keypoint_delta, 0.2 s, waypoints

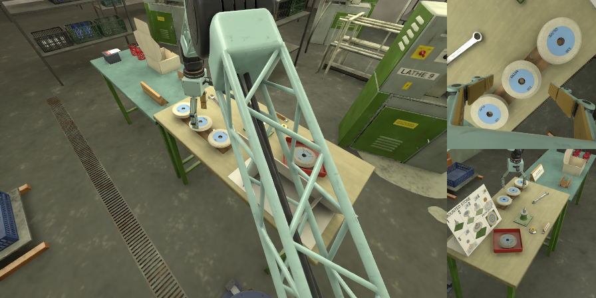R -126 635 750, 0 100 -1, -18 -1 -98, 154. Camera 725, 0 77 64, 100 0 0

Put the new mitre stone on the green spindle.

R499523500500500500500500500
